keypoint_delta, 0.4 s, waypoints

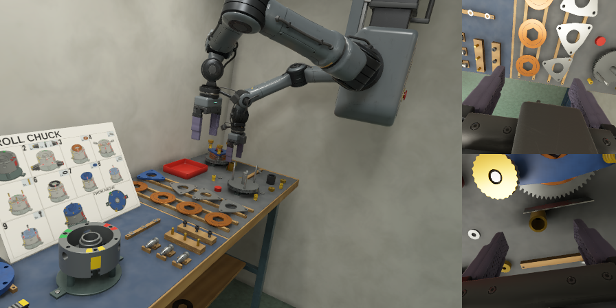R 77 452 1509, 1 100 0, 48 0 88, 94. L -53 246 1045, 0 100 0, 48 0 88, 94. Base. Camera 1376, 4 28 96, 99 -14 0

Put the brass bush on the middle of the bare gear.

R501507499524499549473499455 L500500500
